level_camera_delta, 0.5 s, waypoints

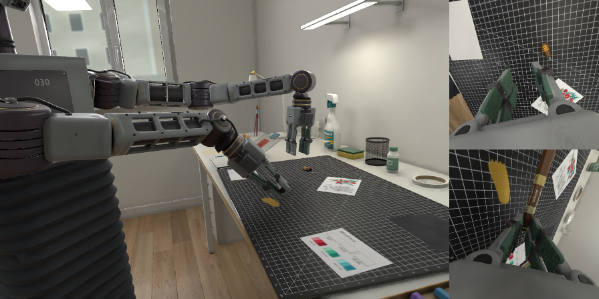R 121 269 688, 69 73 -2, 73 -69 -4, 16. L 240 236 958, -11 99 1, 94 10 32, 40. Camera 346, -2 22 97, 100 8 0

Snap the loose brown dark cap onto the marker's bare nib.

R501499500500499500485 L539550570501479487500
